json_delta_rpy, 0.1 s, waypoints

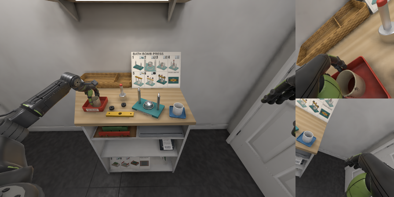R 390 -231 303, 0 0 -100, 100 0 0, 96, tips 15 -12 123, 21 106 124, 4 106 125, -13 107 122, -28 104 102. L 545 544 56, 0 0 -100, -95 -31 0, 75, tips 15 -1 124, 24 -91 126, 6 -91 125, -10 -41 58, -22 -40 53. Camera 105 28 494, 76 24 -60, 30 -95 0

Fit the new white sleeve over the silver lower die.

{"right": {"position": {"x": 0.1, "y": 0.0, "z": 0.1}, "rotation": {"roll": -0.2, "pitch": 0.1, "yaw": 0.0}}, "left": {"position": {"x": -0.4, "y": 0.0, "z": 0.8}, "grip": 0.84, "thumb": {"thumb_x": 0.0, "thumb_y": 2.4, "thumb_z": -0.1}, "index": {"index_x": -0.1, "index_y": -3.6, "index_z": -0.2}, "middle": {"middle_x": 0.0, "middle_y": -3.9, "middle_z": -0.2}, "ring": {"ring_x": -0.1, "ring_y": 0.8, "ring_z": 4.5}, "little": {"little_x": 0.9, "little_y": 0.8, "little_z": 3.7}}}
